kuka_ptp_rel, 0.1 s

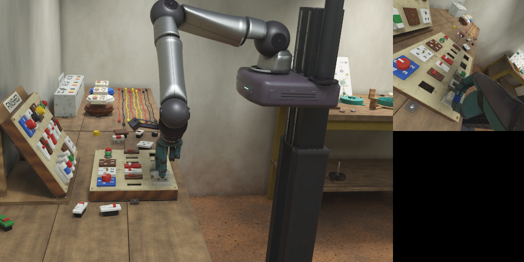R joints -5 81 48 93 100 -86 1, 417 175 79, 0 0 -100, -2 -100 0, 14, tips 15 32 124, 24 61 125, 6 62 125, -10 43 56, -22 42 51. Torso joints 848. Base. Camera 549 1355 559, -18 -94 -28, -98 17 6

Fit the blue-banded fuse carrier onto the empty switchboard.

PTP_REL {A1 -0.09, A2 0.24, A3 -0.14, A4 -0.18, A5 -0.13, A6 0.13, A7 0.02}
GRIP(0.1)
SET_thumb({thumb_x 1.0, thumb_y 5.6, thumb_z -5.0})
SET_index({index_x -0.9, index_y -3.1, index_z -2.0})
SET_middle({middle_x 0.0, middle_y -2.5, middle_z -2.5})
